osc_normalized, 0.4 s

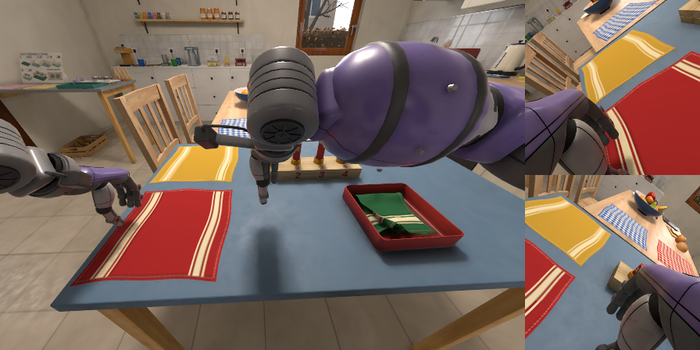R 527 -19 98, 0 -1 -100, 100 0 0, 40, tips 15 19 125, 21 74 125, 4 74 125, -12 74 122. L 526 274 47, 0 0 -100, -100 2 0, 40, tips 15 -19 125, 21 -74 125, 4 -74 125, -12 -75 122. Base. Camera 235 -4 335, 82 -4 -57, -5 -100 0

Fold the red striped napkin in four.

[-0.020, 0.478, -0.073, 0.009, -0.010, -0.030, 0.16, 0.000, 0.000, 0.000, 0.000, 0.000, 0.000, 0.000, 0.000, 0.000, 0.000, 0.000, 0.000, 0.000, -0.003, -0.075, 0.000, 0.000, 0.000, 0.16, 0.000, 0.000, 0.000, 0.000, 0.000, 0.000, 0.000, 0.000, 0.000, 0.000, 0.000, 0.000, 0.000, 0.000, 0.000]
